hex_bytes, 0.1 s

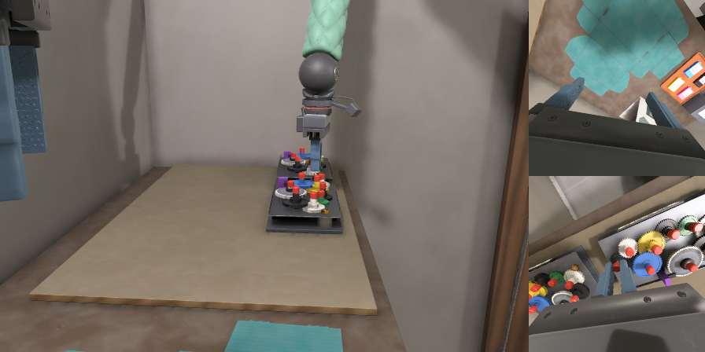R 120 255 1044, 0 100 0, -25 0 -97, 13. L -149 59 275, 0 100 0, 34 0 -94, 110. Base. Camera 1153, 0 26 97, 100 0 0

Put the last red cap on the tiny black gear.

7F97FF82A800800800FFF800800800800800800000800800800
